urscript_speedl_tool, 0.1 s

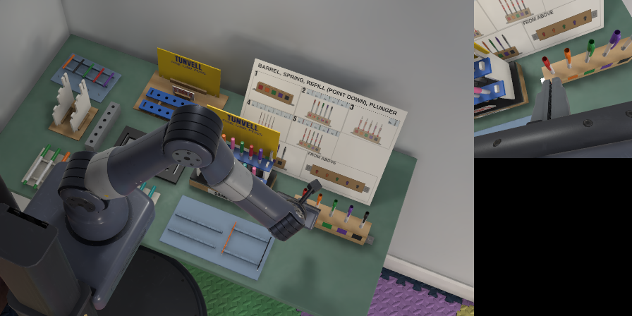R 220 1511 761, 28 77 58, 90 0 -43, 1. Base. Camera 1689, 3 86 51, 100 -4 0

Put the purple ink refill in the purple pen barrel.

speedl(in_tool([0.116, 0.156, -0.036, 0.09, 0.85, -0.08]), a=5)
rq_move(254)
set_base([0.000, 0.000, 0.00])
